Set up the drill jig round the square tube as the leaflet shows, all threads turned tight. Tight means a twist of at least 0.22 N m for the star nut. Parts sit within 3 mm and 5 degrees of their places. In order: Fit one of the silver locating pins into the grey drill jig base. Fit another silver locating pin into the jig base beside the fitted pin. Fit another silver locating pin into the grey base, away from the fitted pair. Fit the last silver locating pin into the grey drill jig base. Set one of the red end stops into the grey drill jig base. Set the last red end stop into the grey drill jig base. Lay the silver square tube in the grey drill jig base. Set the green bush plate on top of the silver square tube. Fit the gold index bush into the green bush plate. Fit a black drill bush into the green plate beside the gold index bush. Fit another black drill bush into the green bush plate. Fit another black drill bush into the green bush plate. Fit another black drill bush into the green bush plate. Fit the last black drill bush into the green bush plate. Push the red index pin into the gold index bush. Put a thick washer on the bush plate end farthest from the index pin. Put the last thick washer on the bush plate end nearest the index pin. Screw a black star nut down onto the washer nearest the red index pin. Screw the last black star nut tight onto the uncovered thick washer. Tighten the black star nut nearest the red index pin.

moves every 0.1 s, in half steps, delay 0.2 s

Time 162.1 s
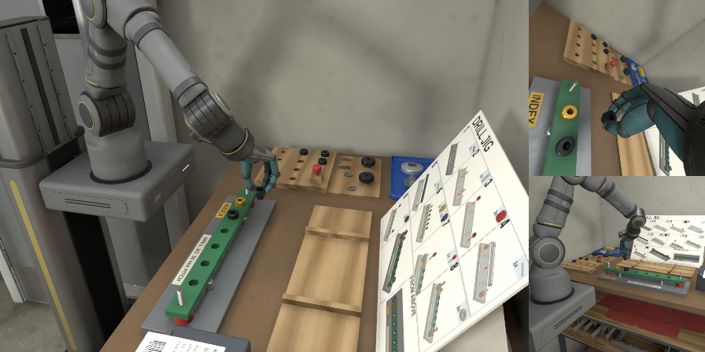C528 R493605433501600500582499558016t513523604i520553605m506552605e427517463

R429520439499506502500
R454538458t500511497i499496499m499493497
R476542479m500493497e515512481
R490536490
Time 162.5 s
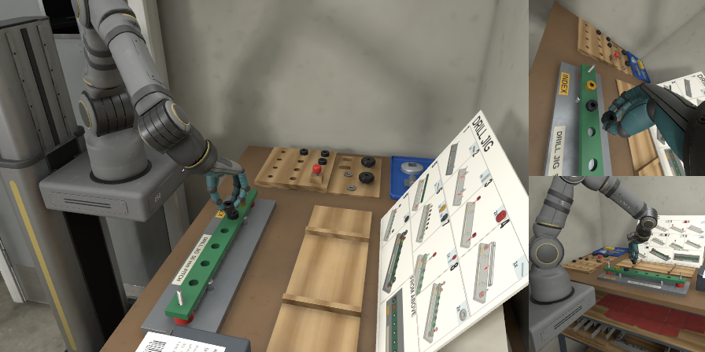C528 R479605421500600500584500555017t513523605i520553605m505551605e424517460

R497524498
hold
hold
hold
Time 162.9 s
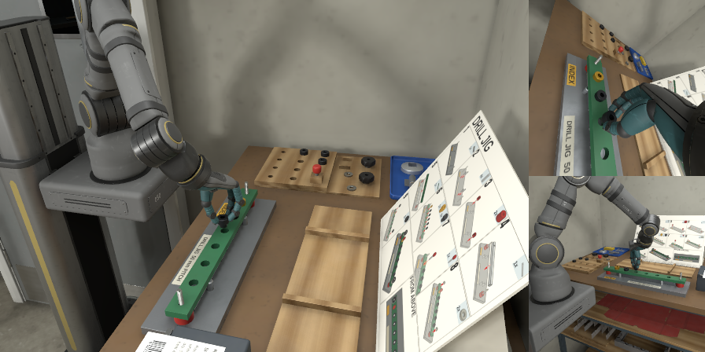C528 R477611419500600500584500554017t513523605i520553605m505551605e425518458

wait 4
R503500500
hold
hold
R503502500501500498500t499511497
R503506500501500496500
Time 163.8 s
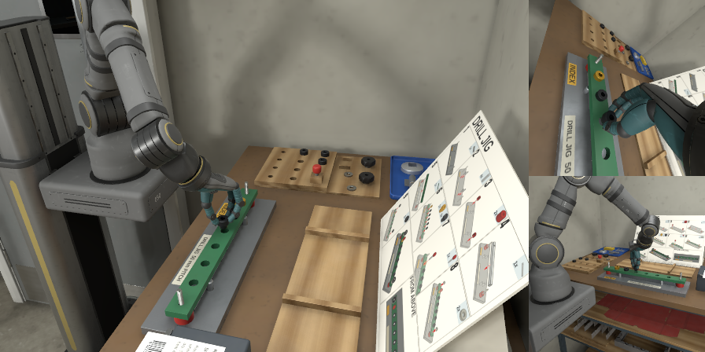C528 R477611419500600500584500554017t513523605i520553605m505551605e426518457

R503514500
R501520498
R500524500
R500522500
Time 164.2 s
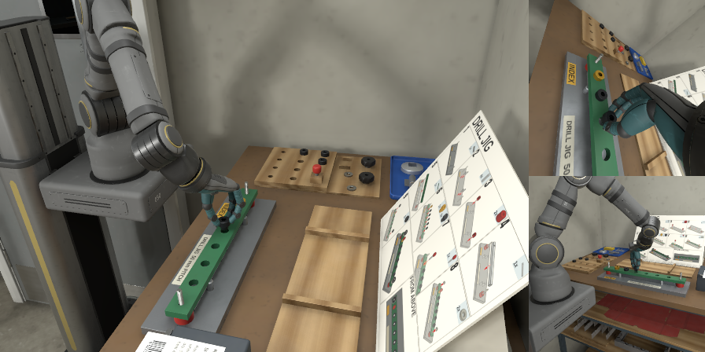C528 R477612419501600500584499554017t512523604i520553605m505551605e426519457

hold
hold
hold
hold
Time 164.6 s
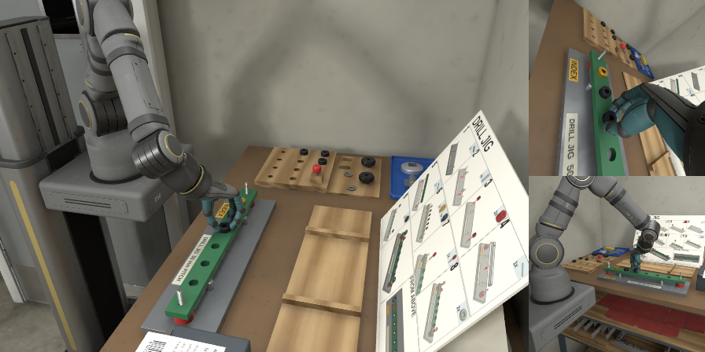C528 R477616419502600500584498554017t512523604i520553605m505551605e427520455

Rt500506499i500498500m500496499
Rt501500500i500500501m500499500
Rt500499500i500501500m500501500
Rt500499500i500502500m500502500
Rt500498499i500503499m500502499
Rt500497500i500503500m500503500
Rt500494500i500506500m500509500
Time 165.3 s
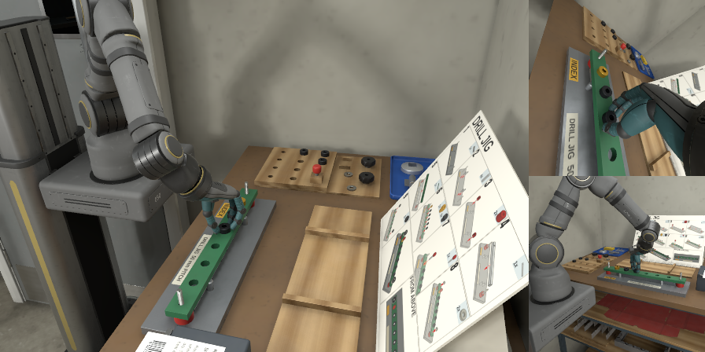C528 R477616419502600500584498554021t513521605i520555606m505553606e427520455

Rt500496500i500506500m500508500
Rt500498500
hold
hold
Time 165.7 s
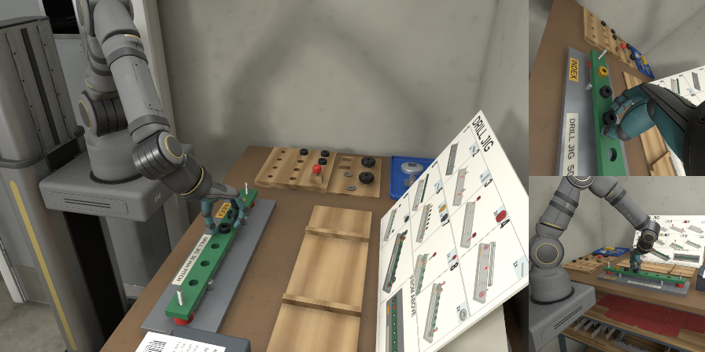C528 R477616419502600500584498554032t512516604i520561605m505561605e427520455

hold
R501490498
R503474500
R512456514500494500500
R527444539500488500500
R547446570500482500500
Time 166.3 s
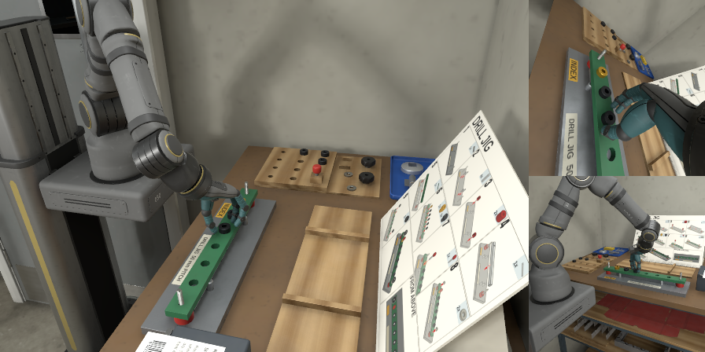C528 R477615419502600500584498554034t512516604i520562605m505562605e427520456

R565458595502476501500
R577474612502474501500
R584488620502472501500
R586498624500474500500
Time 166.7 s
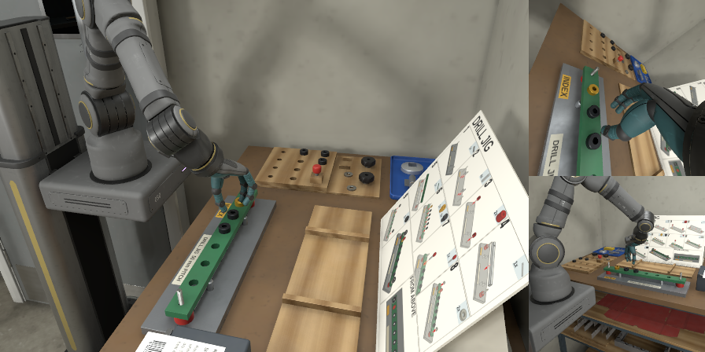C528 R483607427502600500579499561034t512516604i520562605m505562605e425517461

R586502627500472500500
R586504627500472500500
R586506627500472500500
R585506625500472500500
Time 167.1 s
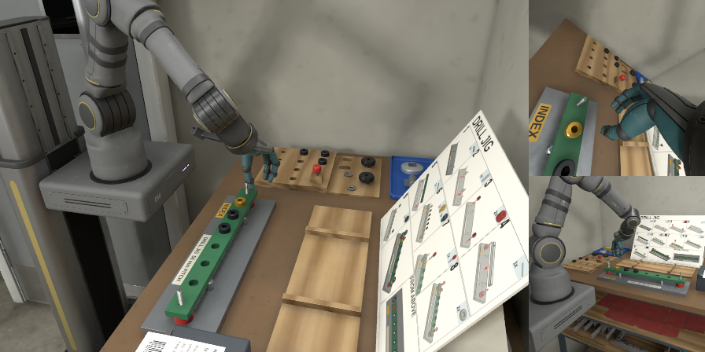C528 R496605446501600500570499572034t512516604i520562605m505562605e428516466

R585506625500474500500
R586506627500474500500
R586506627500474500500
R586506624501472498500
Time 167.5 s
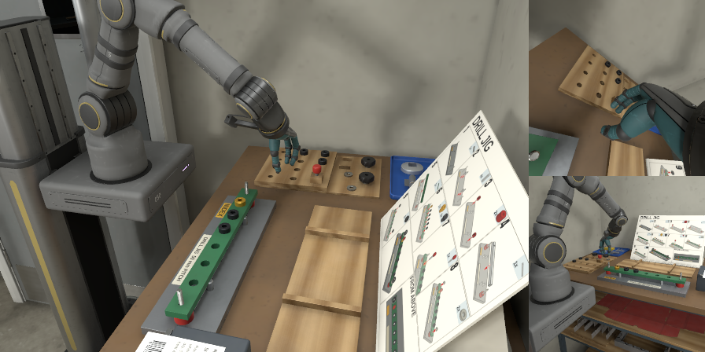C528 R510606466500600500558500582034t512516604i520562605m505562605e435519468

R585508625501472498500
R583512621501472498500
R579516619500474500500
R567528599500478500500
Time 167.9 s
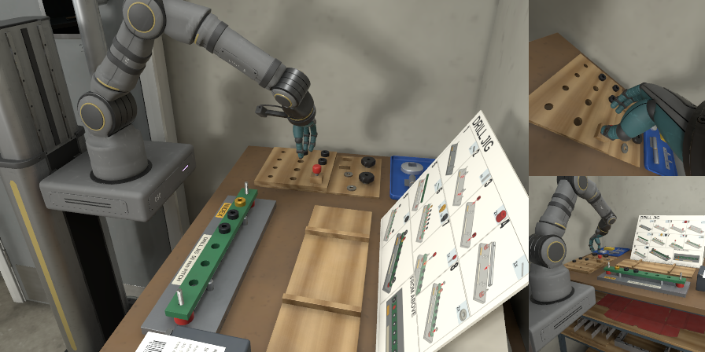C528 R523607486500600500545500589034t512516604i520562605m505562605e445524470

R548542571500482500500
R529550541501488498500
R514546518
R505532507501496498500
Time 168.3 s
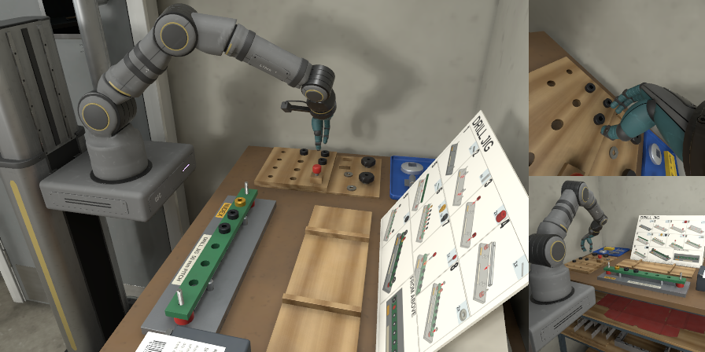C528 R534611502499600500533500594034t512516604i520562605m505562605e457534475

R502518501
hold
hold
hold
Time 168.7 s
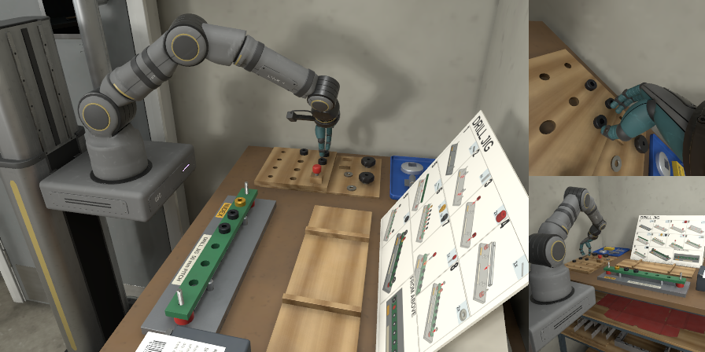C528 R536617505500600500530500595034t512516604i520562605m505562605e460538475

hold
hold
hold
R497498498
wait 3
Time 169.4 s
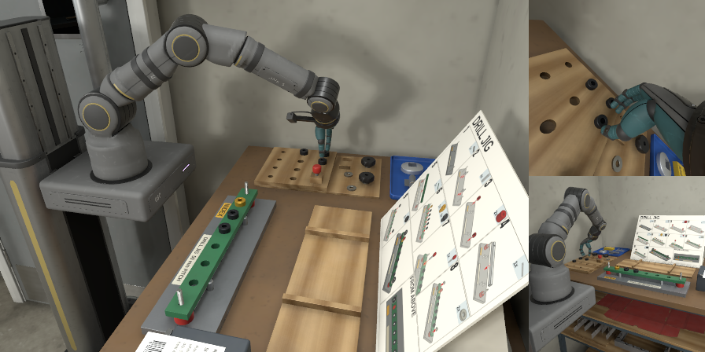C528 R536618505500600500530500595034t512516604i520562605m505562605e460538475

R498508499
R497518498
R497528498
R497530498
R498526499
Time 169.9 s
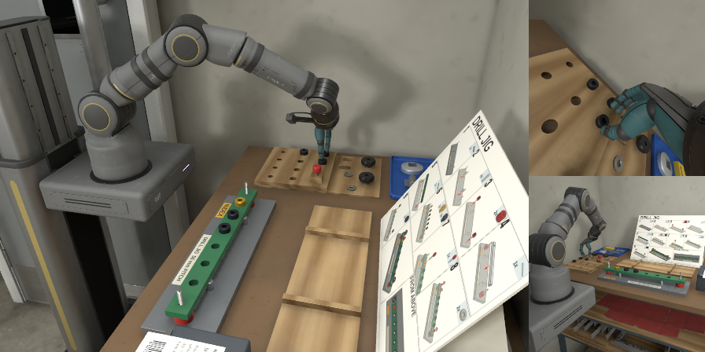C528 R536619505500600500530500595034t512516604i520562605m505562605e460538475

R498520499
hold
hold
hold
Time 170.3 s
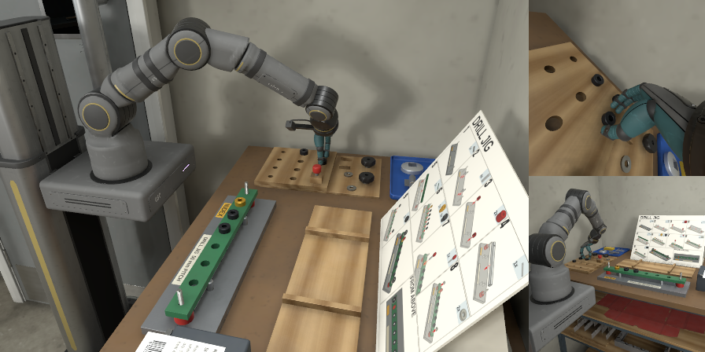C528 R535623504500600500530500595034t512516604i520562605m505562605e461540474

hold
Rt500503500i500497500m500497500
Rt500506500i500495500m500495500
Ri500495500m500495500
Rt500505500i500495500m500495500
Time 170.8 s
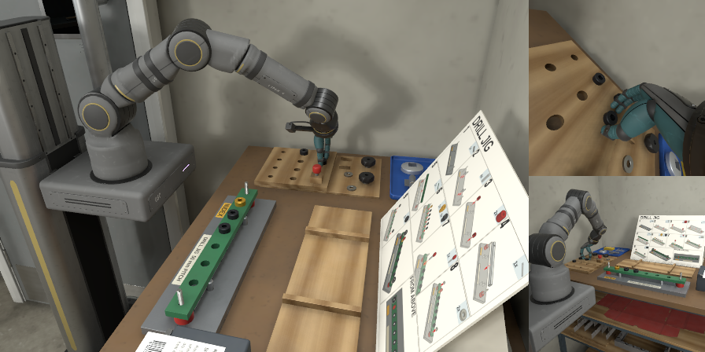C528 R535624504500600500530500595033t513517605i520562605m505562605e461540474

Rt500504500i500495500m500495500
Rt500504500i500495500m500495500
Rt500499500i500495500m500499500
Rt500503499i500499499m500498499
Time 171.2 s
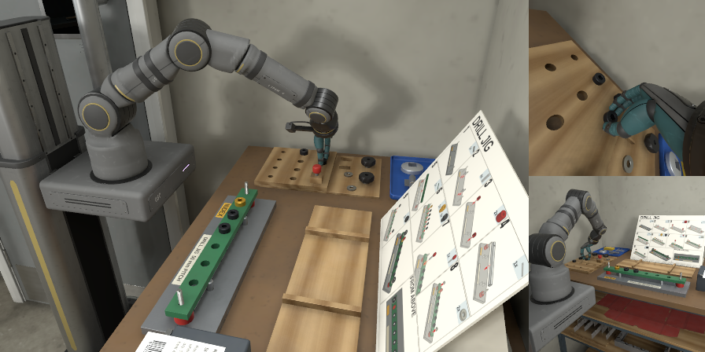C528 R535624504500600500530500595020t513523605i520555605m505556606e461540474

Rt501510497i499497499m500495498
Rt502517495i499495498m500493497
R501496498t502517495i499493498m499492497
R500482500t501516495i499492497
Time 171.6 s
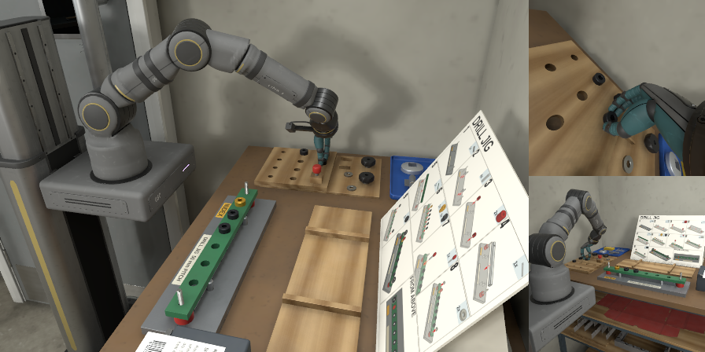C528 R535624504500600500530500595018t513523604i520553605m506554605e461540474

R500462497m499491496
R495434493
R489416481i499493498e469458506
R470416454
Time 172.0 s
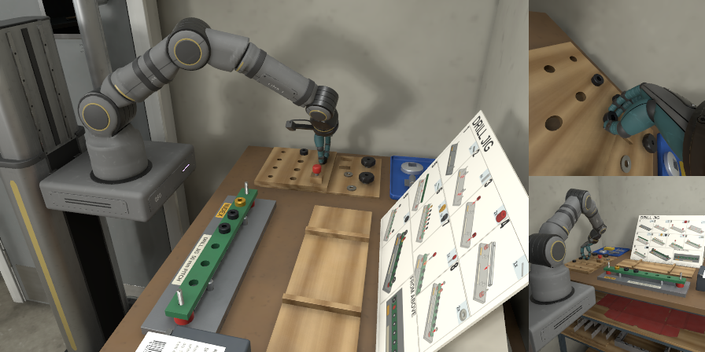C528 R535622504500600500530500595016t513525604i520553605m505554605e461540474

R451426423
R435446398
R426464383
R423478378
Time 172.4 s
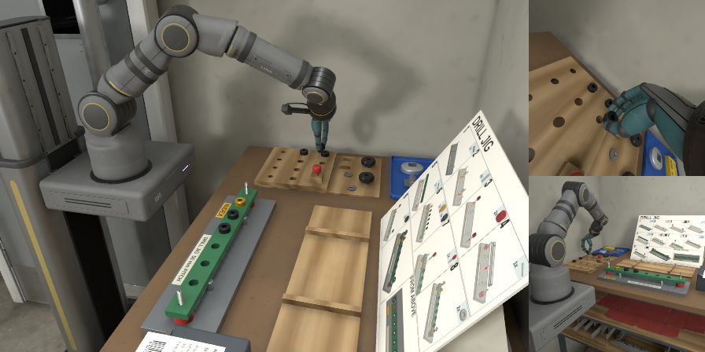C528 R532610499500600500530500595016t513524604i520553605m505554605e455532473

R420486376499500502500
R420492376
R420494376
R420494376
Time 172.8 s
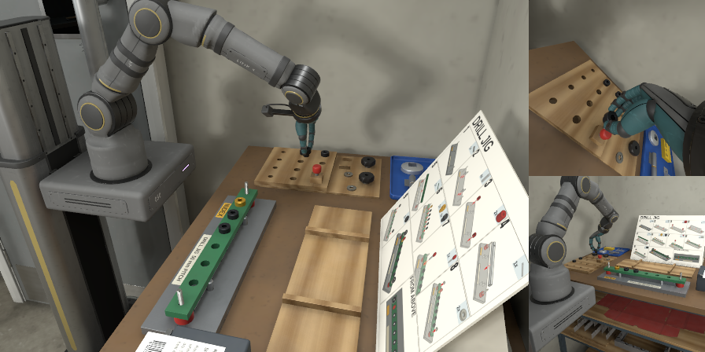C528 R520605481501600500530499595016t513524604i520553605m505554605e446525468

R420494376
R420492376
R421492377
R421492377
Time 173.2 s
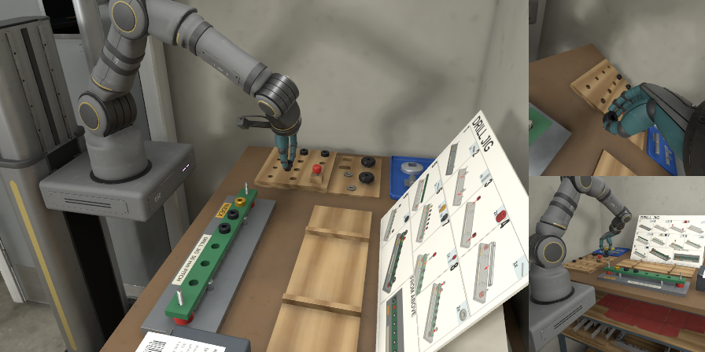C528 R508604461500600500530500595016t513524604i520553605m505554605e439522463

R421494377
R420494376
R421494377
R420496376
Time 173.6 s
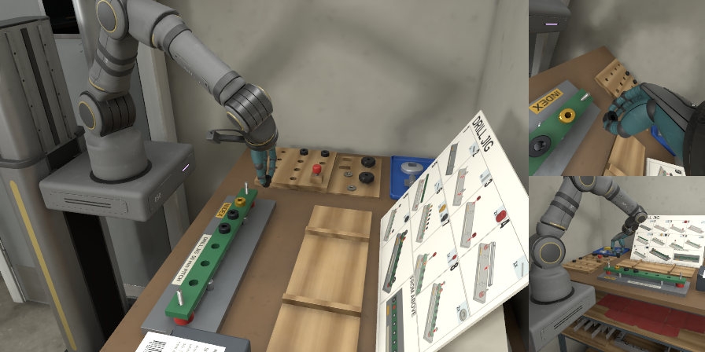C528 R496603442500600500530500595016t513524604i520553605m505554605e435522458

R421498377
R423504381
R430512391e500534452
R448528418
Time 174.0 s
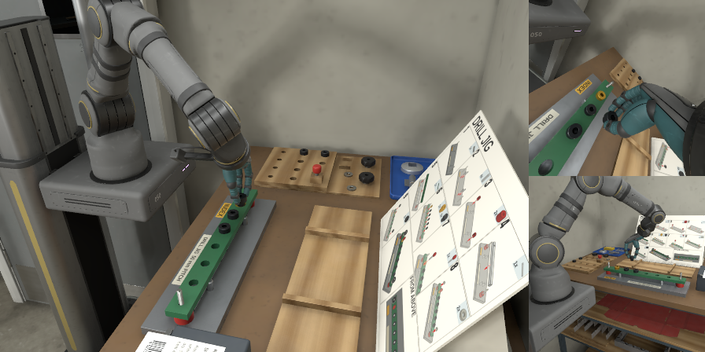C528 R483602422500600500530500595016t513524604i520553605m505554605e433524451

R467544448
R483546474
R493538489
R498524496
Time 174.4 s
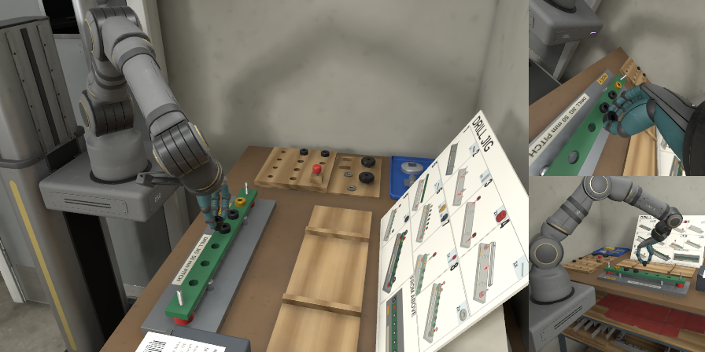C528 R474606408500600500530500595016t513524604i520553605m505554605e433529444

hold
hold
hold
hold
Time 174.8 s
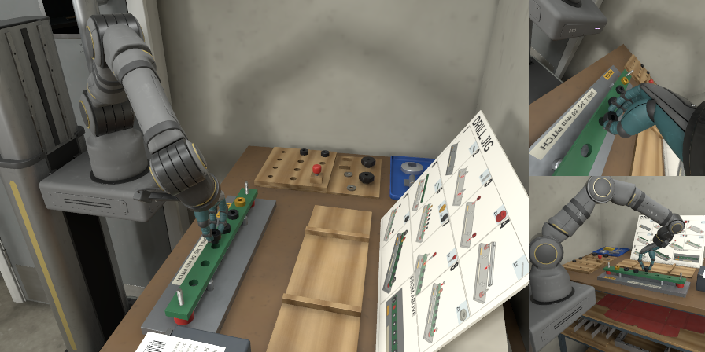C528 R473611407500600500530500595016t513524604i520553605m505554605e434531442

hold
hold
R502498501
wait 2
R499502502501500498500
R499506502502500497500t500515495m500492497
R499514502
R500522500
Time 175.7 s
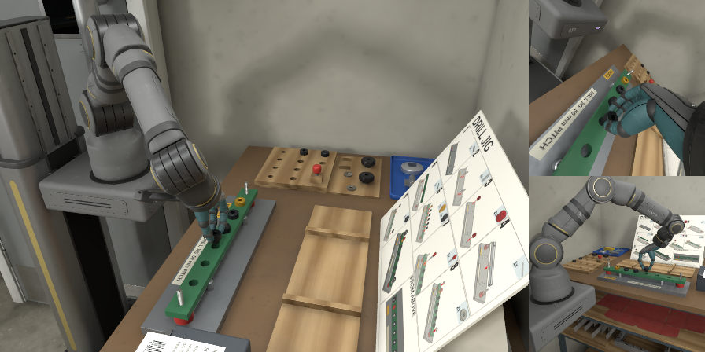C528 R473611407500600500530500595016t513524604i520553605m505554605e434531442

R500524500
R500522500
R500516500
hold
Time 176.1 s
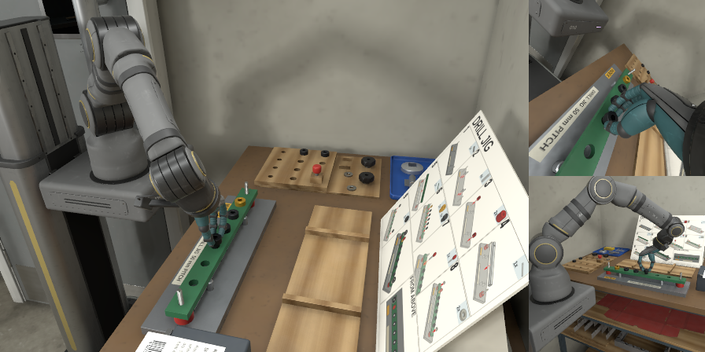C528 R473614407501600501530499595016t512524604i520552605m505554605e434532441

hold
hold
hold
Rt501508498i499497499m500496498
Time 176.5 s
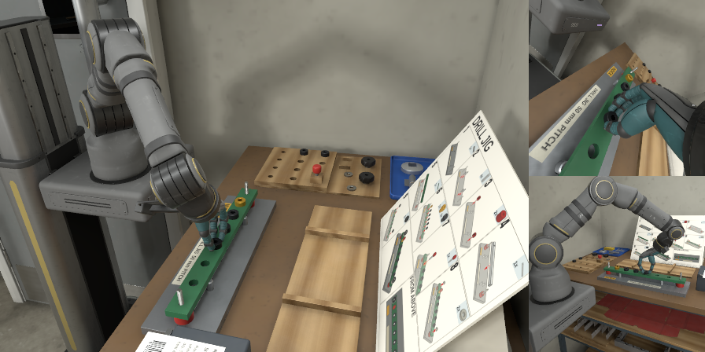C528 R473616407501600501530499595016t512524604i520552605m505554605e434533441

Rt501500500i500499500m500499500
Rt500499500i500501500m500501500
Rt500499500i500502500m500502500
Rt500499500i500503500m500503500
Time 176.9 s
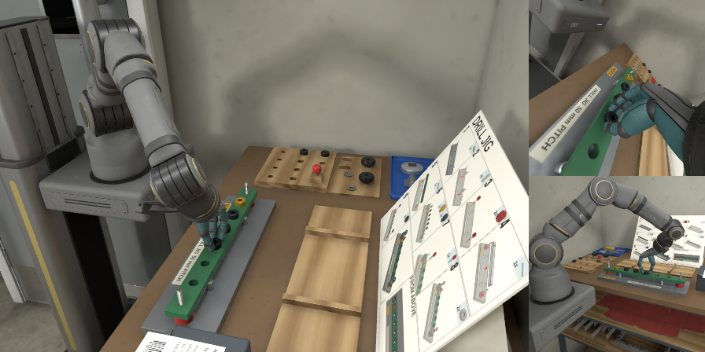C528 R473616407501600501530499595018t512523604i520553605m505554605e434533441

Rt500498500i500503500m500503500
Rt500494500i500507500m500506500
hold
Rt501497500
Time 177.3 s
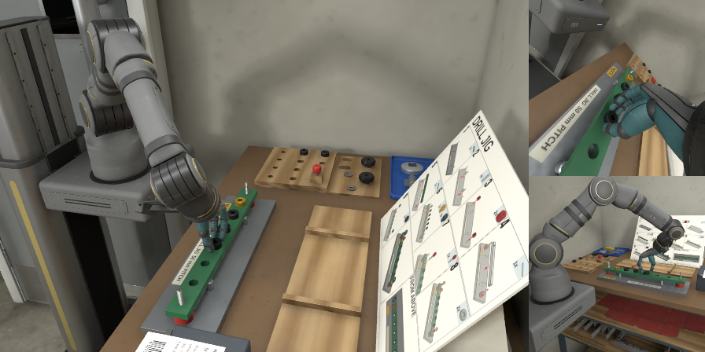C528 R473616407501600501530499595024t512521604i520556605m505558605e434533441

hold
R500490500i500501500
R502474501500498500500
R508456516500494500500
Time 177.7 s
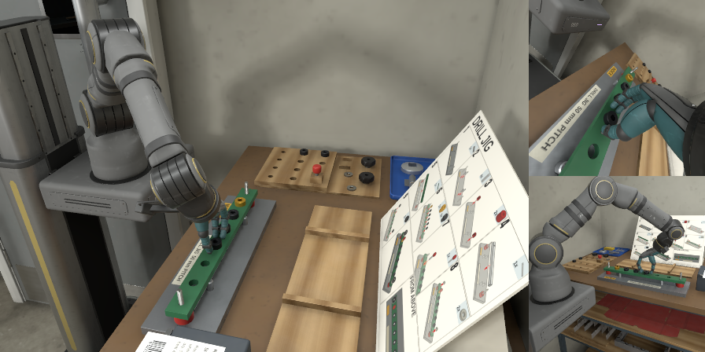C528 R473616407501600501530499595032t513517604i520561605m505562605e434533441

R519442540500488500500
R533444574500482500500
R546456603500476500500
R555474620500474500500
